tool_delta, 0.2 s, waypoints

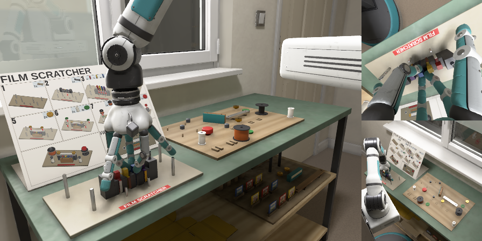R -118 282 570, 1 100 -1, -78 2 62, 12, tips 0 -12 147, 101 -33 139, 8 11 147, -9 13 147, -103 -33 138. Base. Camera 1103, -1 29 96, 100 2 0

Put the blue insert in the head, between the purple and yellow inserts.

R500500500500500500506t500497500i501500500m503504500r498502500l499500500 B500500500
